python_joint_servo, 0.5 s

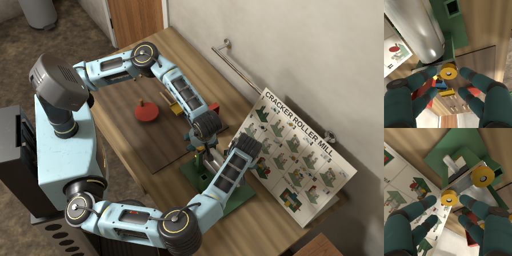R joints 113 37 -111 85 -62 68 61, 557 -123 1018, 11 32 -94, -94 34 0, 34, tips 18 -25 131, 19 25 131, -19 25 131, -19 -25 131. L joints 109 -2 -102 73 -74 103 -107, 448 -12 1016, -1 34 -94, -100 -1 0, 34, tips 18 25 131, 19 -25 131, -19 -25 131, -19 25 131. Torso joints 675. Base. Camera 243 -688 2119, 15 55 -82, 96 -26 -1
right.servo_j([1.971, 0.646, -1.944, 1.479, -1.077, 1.179, 1.061])
right.gripper.move(0.034)
right.move_thumb(0.018, -0.025, 0.131)
right.move_index(0.019, 0.025, 0.131)
right.move_middle(-0.019, 0.025, 0.131)
right.move_ring(-0.019, -0.025, 0.131)
left.servo_j([1.899, -0.042, -1.773, 1.278, -1.293, 1.797, -1.874])
left.gripper.move(0.034)
left.move_thumb(0.018, 0.025, 0.131)
left.move_index(0.019, -0.025, 0.131)
left.move_middle(-0.019, -0.025, 0.131)
left.move_ring(-0.019, 0.025, 0.131)
torso.move(0.675)
base.move(0.000, 0.000, 0.000)

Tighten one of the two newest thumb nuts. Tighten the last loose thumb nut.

right.servo_j([1.812, 0.422, -1.799, 1.046, -0.981, 1.650, -0.225])
right.move_thumb(0.018, -0.026, 0.131)
right.move_middle(-0.019, 0.024, 0.131)
right.move_ring(-0.019, -0.024, 0.131)
left.servo_j([1.845, 0.004, -1.765, 1.133, -1.019, 1.781, -0.862])
left.move_middle(-0.019, -0.024, 0.131)
left.move_ring(-0.019, 0.024, 0.131)
